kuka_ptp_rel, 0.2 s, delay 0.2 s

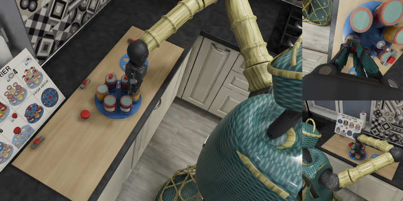R joints 118 39 62 122 -76 -71 -20, 600 -89 1036, 0 1 -100, 100 9 0, 15. Torso joints 676. Base. Camera 234 544 2036, 22 -51 -83, -84 -54 11

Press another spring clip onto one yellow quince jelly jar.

PTP_REL {A1 0.07, A2 0.08, A3 -0.01, A4 0.12, A5 0.00, A6 0.00, A7 0.04}
GRIP(0.2)
